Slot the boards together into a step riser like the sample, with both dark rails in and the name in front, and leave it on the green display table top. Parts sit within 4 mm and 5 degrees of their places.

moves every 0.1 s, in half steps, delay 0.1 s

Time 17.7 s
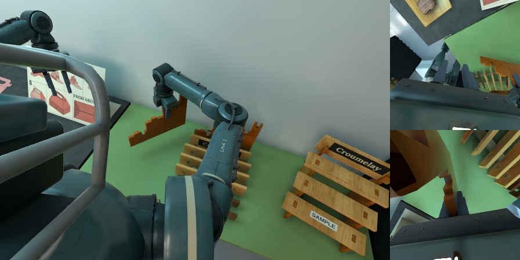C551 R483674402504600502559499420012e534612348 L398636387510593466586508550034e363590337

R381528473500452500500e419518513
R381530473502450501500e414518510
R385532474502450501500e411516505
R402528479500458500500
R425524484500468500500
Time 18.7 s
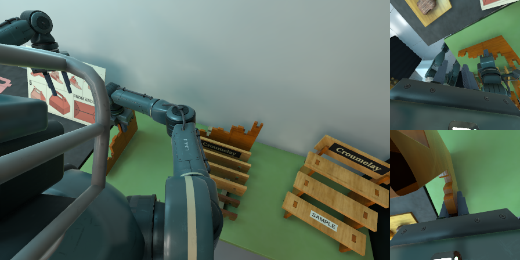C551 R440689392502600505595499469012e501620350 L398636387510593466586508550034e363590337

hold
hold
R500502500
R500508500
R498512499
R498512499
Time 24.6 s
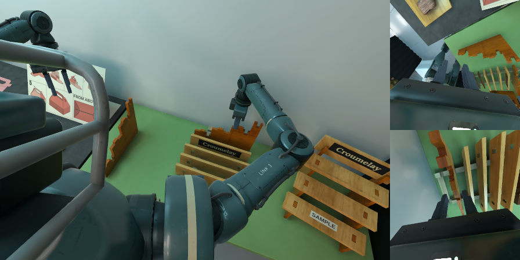C551 R561671394505600497469499405034e571609322 L398636387510593466586508550034e363589337

R501528498
R502538499
R502540499
R501542498
R501542498
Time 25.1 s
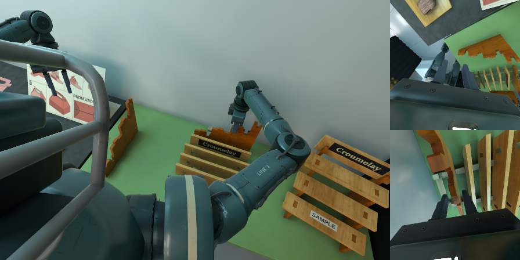C551 R561679394505600497469499405034e571611323 L398636387510593466586508550034e363589337

R502540499
R502538501
R500530500e496504505
R500520500
R502508501
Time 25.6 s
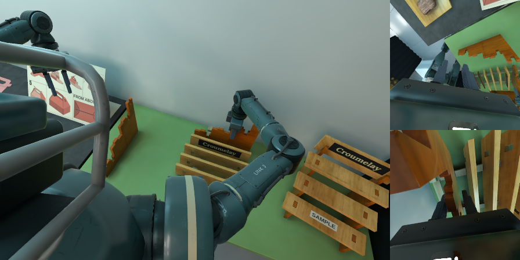C551 R561689394505600497469499405034e569615324 L398636387510593466586508550034e363590337

hold
R500500500
R498500499500500500466
hold
hold
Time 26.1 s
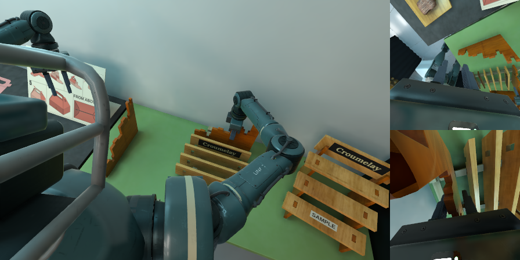C551 R561690394505600497469499405029e569615324 L398636387510593466586508550034e363590337

hold
hold
hold
R502496501
R500478500
R497452503500498500500
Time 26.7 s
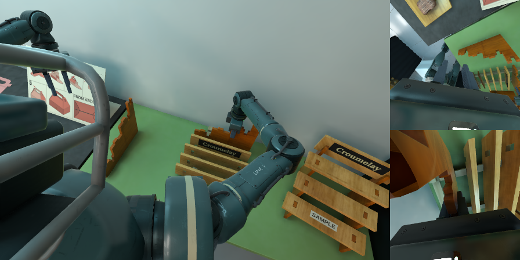C551 R561690394505600497469499405012e569615324 L398636387510593466586508550034e363590337

R486432511500494500500
R473422519500486500500
R451428531500476500500
R432440538499466502500
R425456534499464502500
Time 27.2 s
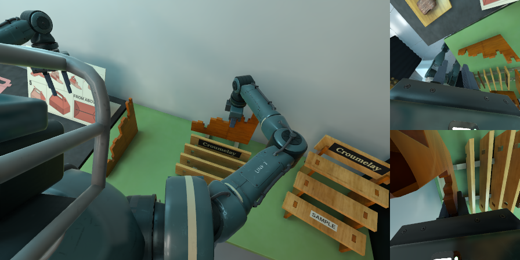C551 R556673398505600498479499402012e568610326 L398636387510593466586508550034e363590337

R427466526502466501500
R440476518502470501500e476484524
R453484511499476502500
R473490507
hold
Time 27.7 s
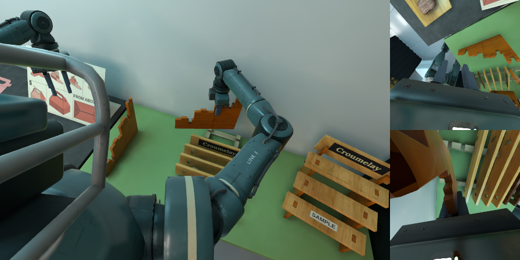C551 R538665405504600499510498401012e560606335 L398636387510593466586508550034e363590337

R500498500502500501500
hold
hold
hold
R473494498500486500500
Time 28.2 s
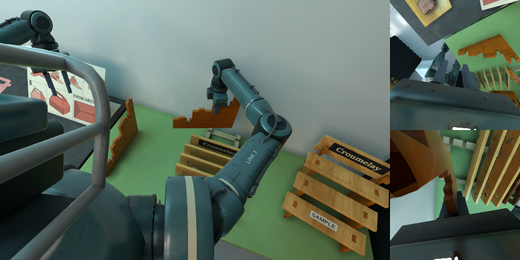C551 R537665405504600499510499401012e560607334 L398636387510593466586508550034e363590337

R442490497500472500500
R410490494500456500500
R393494487500444500500
R388504470500438500500
R393516453499438502500e484506510
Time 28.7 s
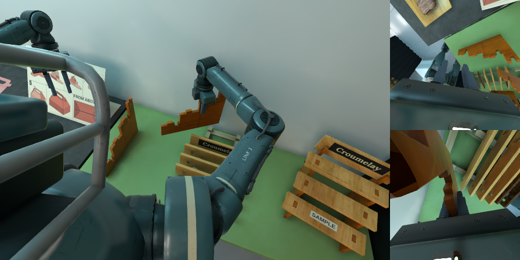C551 R520664403504600501540499409012e555607338 L398636387510593466586508550034e363590337

R408534439499440502500e495508503
R421550428500440500500
R440564421500442500500
R455572420500446500500
R471572429500456500500
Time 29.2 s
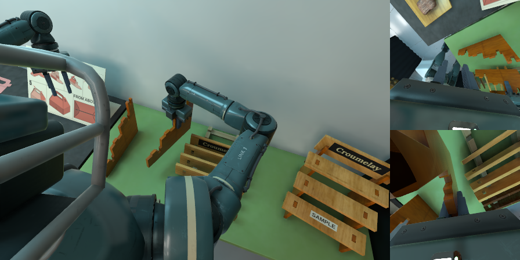C551 R497674386503600503584499445012e554611339 L398636387510593466586508550034e363590337

R481564446500468500500
R490548470500482500500
R498534487500492500500
R499516498
R500504500
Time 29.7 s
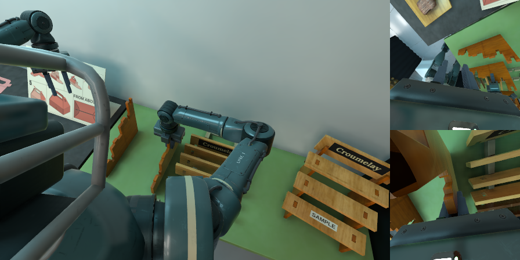C551 R492690374502600504595499469012e555618337 L398636387510593466586508550034e363590337

hold
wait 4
R500500500
R500504500
R500508500
R500508500
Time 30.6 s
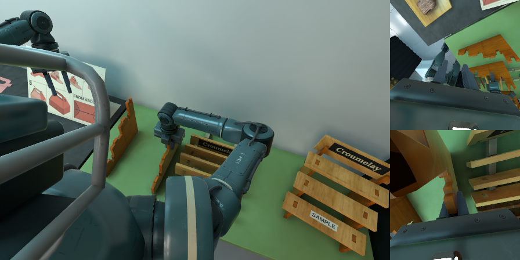C551 R492692374502600504595499469012e555619337 L398636387510593466586508550034e363590337

R501506498
R501504498
hold
hold
hold
hold
hold
R500502500
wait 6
R500498500
hold
hold
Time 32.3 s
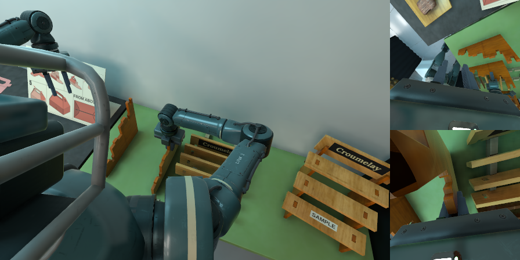C551 R492693374502600504595499469012e555619337 L398636387510593466586508550034e363590337

hold
R500500500500500500512
hold
hold
hold
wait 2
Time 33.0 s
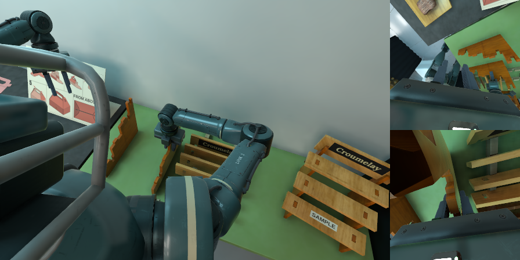C551 R492693374502600504595499469024e555619337 L398636387510593466586508550034e363590337

hold
hold
hold
hold
hold
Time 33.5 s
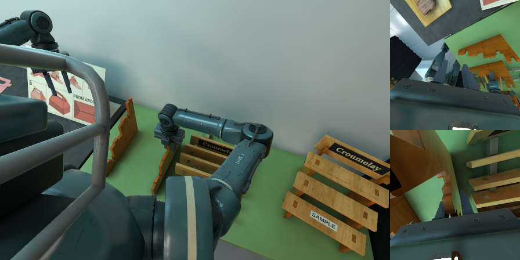C551 R492693374502600504595499469024e555619337 L398636387510593466586508550034e363590337

hold
hold
hold
hold
hold
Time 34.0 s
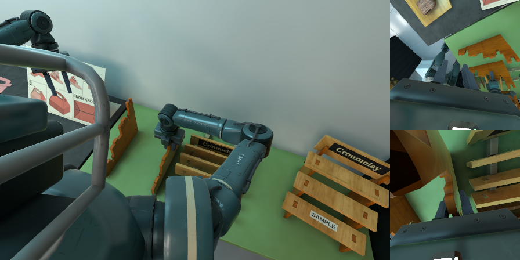C551 R492693374502600504595499469024e555619337 L398636387510593466586508550034e363590337

hold
hold
R500472500 L521514485500498500500
R501442498 L547530470502494499500
R499422496 L571546457502482499500
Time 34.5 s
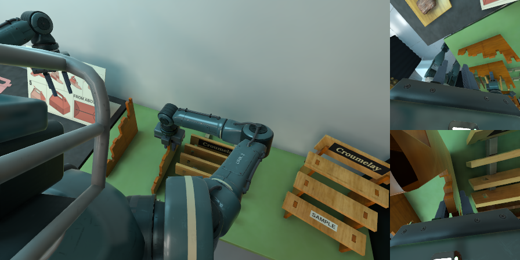C551 R492689374502600504595499469024e555617336 L402638385511594466586508551034e361591336

R497418495500500500510 L586554449503472497500e478520491
R491424503 L596560443504464495500e481516492
R478432512498498499500 L597562441504460495500
R449440531496496501500 L597562441504462495500
R420446549494494500500 L596562443502466494500
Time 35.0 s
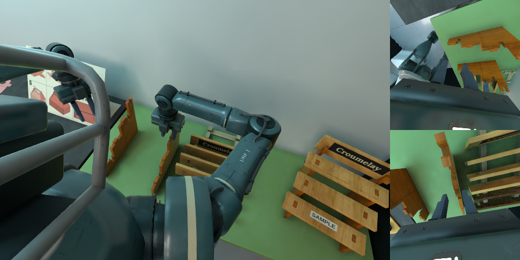C551 R490670374502600503595499469034e555610338 L423651372521594474570505571034e357595335

R402456561491492502500 L597564441500470494500
R399466564489488501500e383480548 L595562441500474494500e530522517
R406474557484484504500e380484537 L589556445499478496500e540518520
R413476553482478505500e375488527 L584552450501482496500e544516521
R426480545484482506500 L584556448500480494500
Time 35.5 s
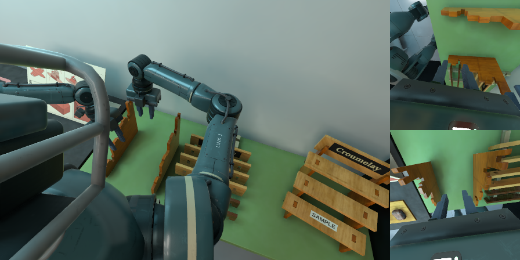C551 R466659390501600493598498479034e527605351 L449668356531593481549502587034e364602339

R443484535493490504500 L589558445500476494500
R466490523498496501500 L594560443498470493500
L597560441498468491500
L596560443498470491500e580538512
R500502500 L594558445496474493500e584542506
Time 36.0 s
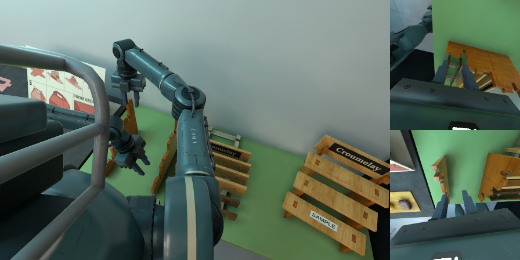C551 R453655398499599485599499488034e506604352 L476685339541591490525500597034e385612344

L576550454497480495500e571540500
L554536466499488496500
L532520483
L512508493
hold
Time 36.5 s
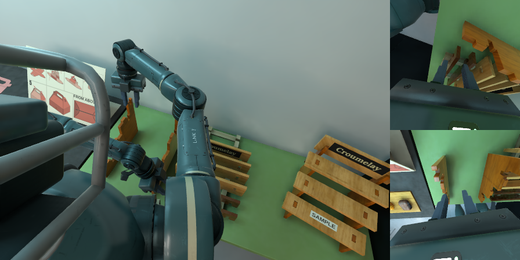C551 R453655397499599485599499488034e506604352 L492695330545589493513501599034e397620344

hold
hold
L500500500
B500497496
B500491486
B500483473
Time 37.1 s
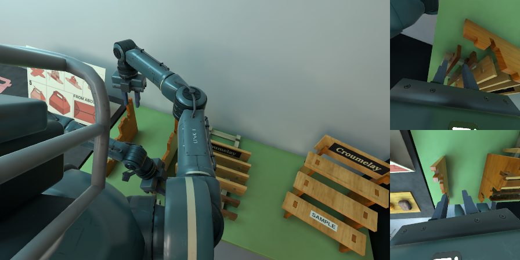C551 R454655397499599485599499487034e507604352 L493695330545589493514501599034e398620344

B501476462
B501471455
R502500501 B500471455
B500474460
L498500499 B500480468
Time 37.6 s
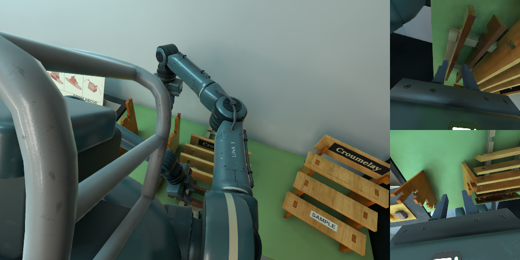C551 R489655397497599486596499472034e532604344 L517695324543589486528501596034e423620352

B500488480
hold
hold
hold
hold
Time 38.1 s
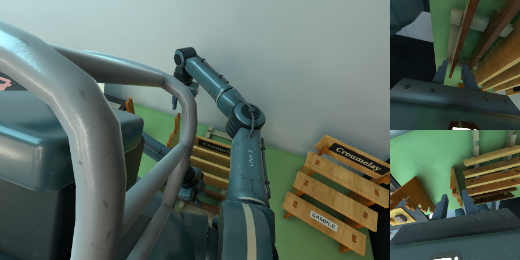C551 R499655395496599486595499468034e543604340 L524695321543589484533501594034e435620354

hold
hold
hold
R498514499 L502514501
R499530498 L504528499
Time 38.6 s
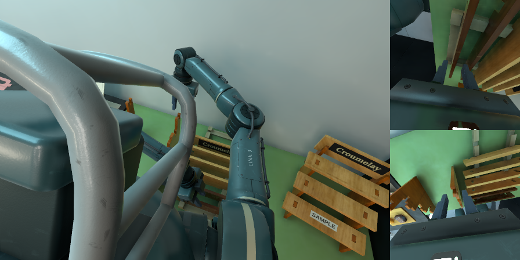C551 R500656395496599486595499468034e543604340 L524696321543589484533501594034e435621353

R499540498 L507536498
R499542498500498500500 L507538498500498500500
R499546498 L509538497
R497546497 L511538497
R497546497 L515534498
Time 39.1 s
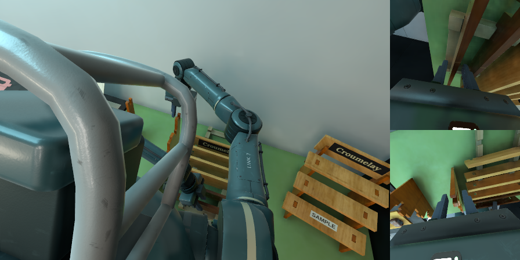C551 R499668394496599486595499469034e543611339 L527706320543589485532501595034e438628351

R497544495 L516530494
R498540493 L512524495
R499536496 L507518496
R499528498 L504510499
R499522498
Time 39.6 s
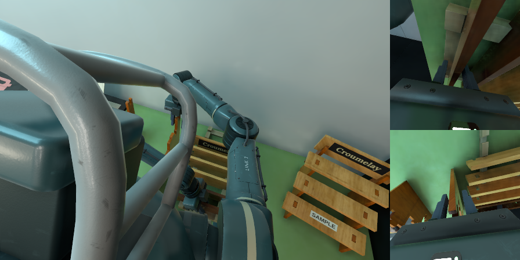C551 R499678393496599486595499469034e542616339 L530712319543589485532501595034e441632348

hold
hold
R500500500500500500488 L500500500500500500466
R500500500
hold
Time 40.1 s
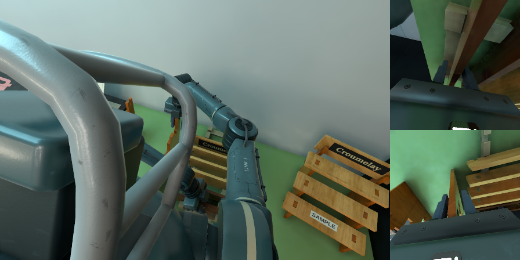C551 R499680392496599486595499469022e542617339 L530712319543589485532501595026e441632348

hold
hold
hold
L500496500
L498478499
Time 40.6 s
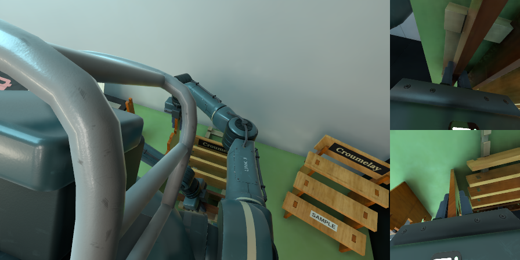C551 R499680392496599486595499469022e542617339 L530712319543589485532501595011e441632348

L498456501e496468513
L491444503
L482438505
L461438511
L443442516
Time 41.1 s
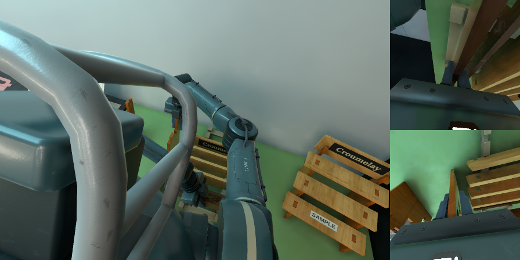C551 R499680392496599486595499469022e542617339 L526699320543589485532501595011e438624352

L434452520
L436466518e437464515
L447478517
L459484513
L475492507
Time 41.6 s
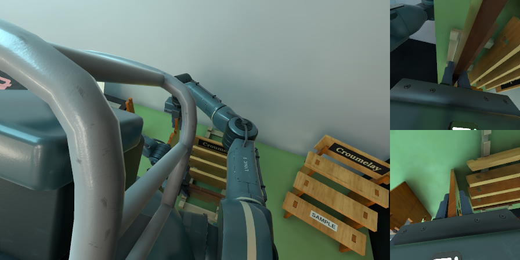C551 R499680392496599486595499469022e542617338 L511689325543589485532501595011e422615356

hold
hold
hold
hold
L480502513
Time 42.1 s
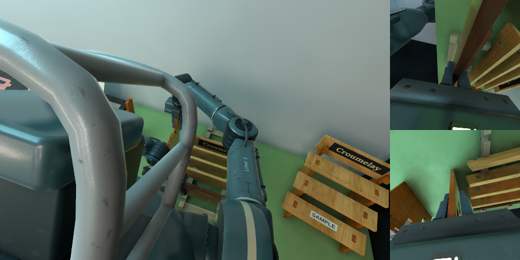C551 R499680392496599486595499469022e542617338 L509689325543589485532501595011e418614357

L457504527
L429502541
L410500548e403480490
L400498549e397474482
L398500549e395478473
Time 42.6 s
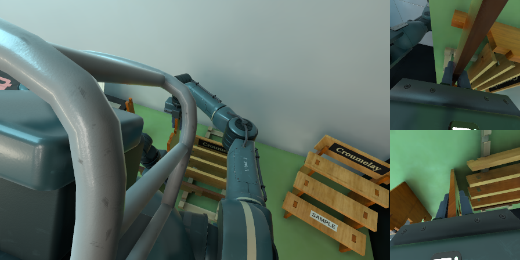C551 R498680392496599486595499469022e542617339 L489689336543589485532501595011e397610354

L400506554500500500500e402484466
Re502494499 L404514557
L415522560
L428528560
L446528547
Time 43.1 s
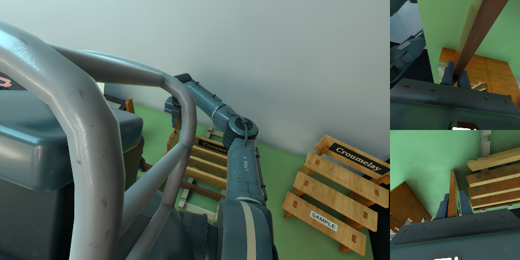C551 R499679392496599486595499469022e543616339 L466692349543589484532501595011e379608347

L468524530
L485524514
L496524505
L500516500
L500504500
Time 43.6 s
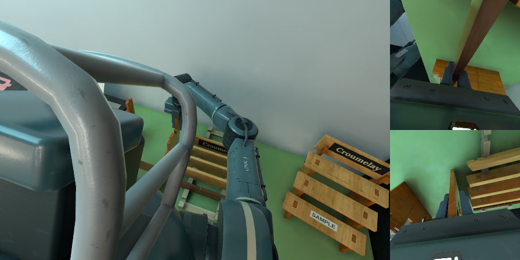C551 R499680392496599486595499469022e542616339 L460700355543589484532501595011e375613344

hold
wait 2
R498500499500500500489 L500506500
R496500501 L500516500
L500522500
L500524500
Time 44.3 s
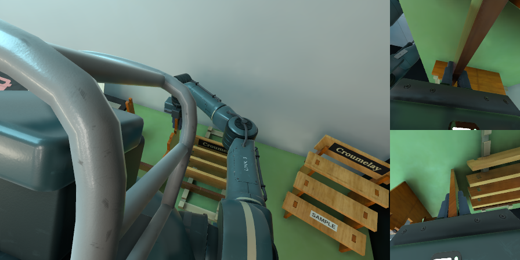C551 R498680392496599486595499469012e542616339 L460701355543589485532501595011e375614344

R500502500 L501524498
R500504500 L498528499
L498528499
L501526498
L501526498e511508505
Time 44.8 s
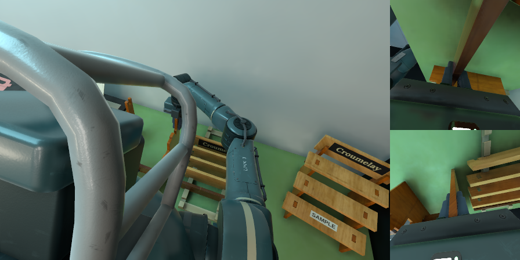C551 R498680392497599486595499469012e542616339 L460707355543589485532501595011e377617344

L500528500
L498524499
L498518501
L498512499
L498508499
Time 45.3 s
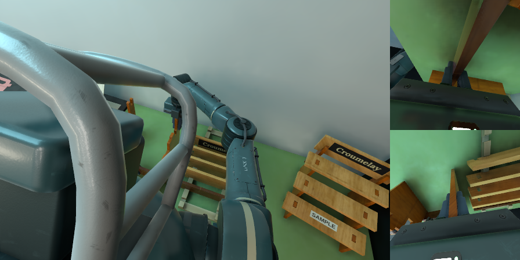C551 R498680392497599486595499469012e542616339 L460712355544589485532501595011e378620345

L500506500
hold
hold
hold
hold
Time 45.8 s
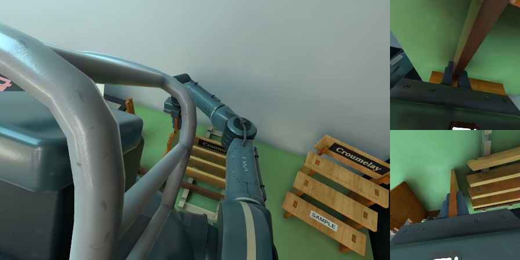C551 R498680392497599486595499469012e542617339 L460713355543589484532501595011e379620345

hold
L500500500500500500500
hold
hold
hold
L500500500500500500513
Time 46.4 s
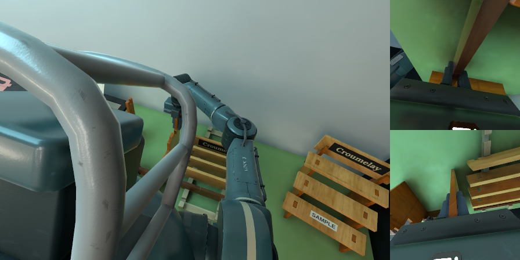C551 R498680392497599486595499469012e542617339 L460713355543589484532501595011e379620345

hold
hold
hold
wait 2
L488478505
L477456508
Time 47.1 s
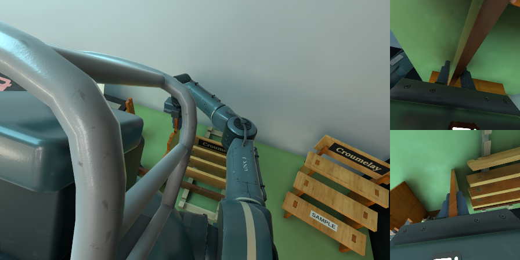C551 R498680392497599486595499469012e542617339 L459711355543589484532501595024e377619344

L477448508
L484454506500500500510
L501460498
L521460485
L550450473e521470519
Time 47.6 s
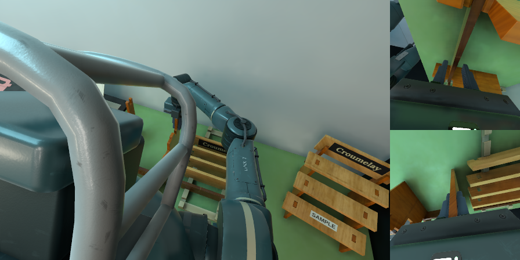C551 R498680392497599486595499469012e542617339 L457700356543589485532500595034e372614342

L574442462e541464531
L589442456
L595448455
L601464457
L606482461500500500500e599492538
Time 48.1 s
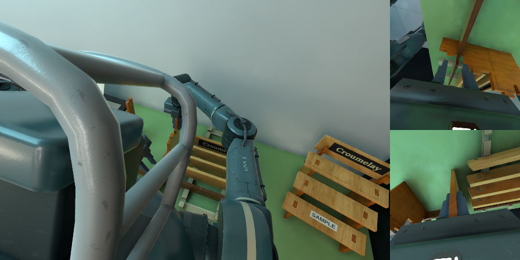C551 R498680392497599486595499469012e542617339 L481685344543589485532500595034e389606352

L608504466
L611522471
L612538473
L609546478e616538502
L603552483
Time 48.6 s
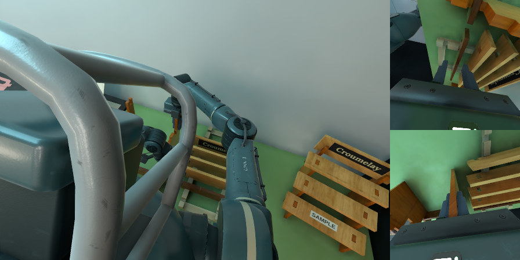C551 R498680392497599486595499469012e542616339 L508690337543589485532501595034e413610357

L593554488
L571544492
L547532495
L523518501
hold
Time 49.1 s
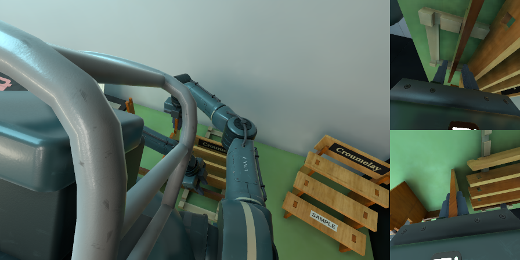C551 R498680392497599486595499469012e542617339 L528701334543589485532501595034e437622353

L499500502500498500500
hold
hold
L504512499
L509522498
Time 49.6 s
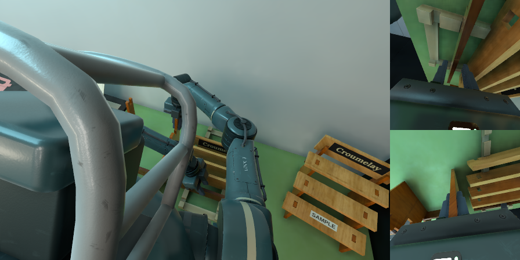C551 R498680392497599486595499469012e542617339 L529702334543589485531501595034e437622353

L514530496
L516530496
L514530496
L514528496
L511524497
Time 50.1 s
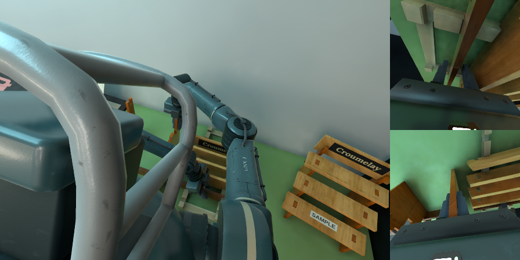C551 R498680392497599486595499469012e542616339 L532709333543589485532501595034e441627350

L509518498e512506493
L504510499
hold
hold
L500502500500500500466
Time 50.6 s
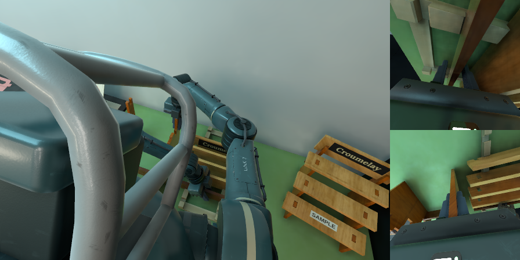C551 R498680392497599486595499469012e542617339 L533712333543589486532500595034e443629349

hold
L501502498
hold
hold
hold
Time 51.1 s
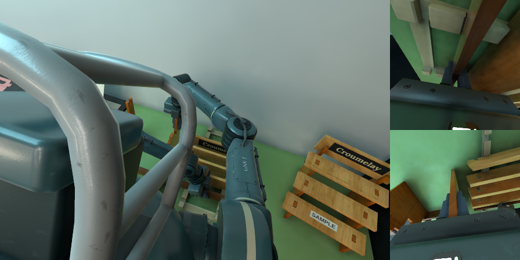C551 R498680392497599486595499469012e542617339 L533712332543589486531500595012e443629349

L500498500
L498478499
L496452499
L487434494
L476428491
L458430494e457442525
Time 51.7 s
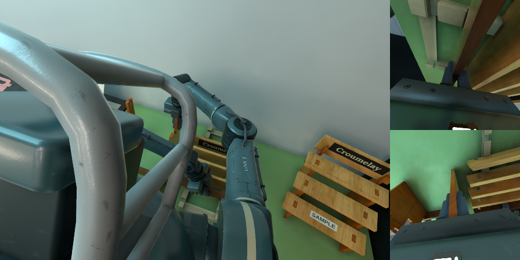C551 R498680392497599486595499469012e542617339 L531701331543589486531500595011e439621352

L444436500
L446448505
L460462509
L479482508
L493494504
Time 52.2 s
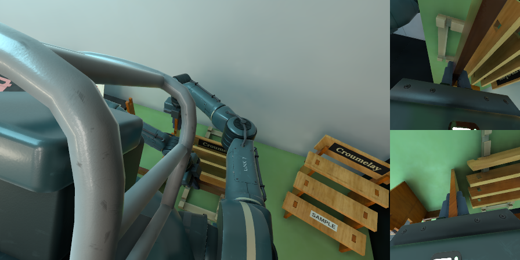C551 R498680392497599486595499469012e542617339 L519687332543589486531500595011e427611356

hold
hold
hold
L482486518
L463472539
L442458562
